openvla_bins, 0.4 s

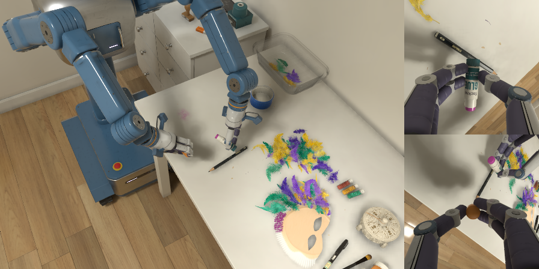R -56 51 1083, 57 29 77, 82 -12 -56, 11, tips 0 -14 145, 12 11 146, -12 15 147. L 93 27 1156, -11 77 62, -32 57 -76, 14, tips 0 17 145, 12 -13 146, -12 -15 146. Camera 1022, 2 -59 -81

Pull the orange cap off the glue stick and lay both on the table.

125 131 148 165 126 165 0 128 127 128 128 129 128 128 128 128 155 93 165 140 183 121 0 128 129 129 128 127 128 128 127 129
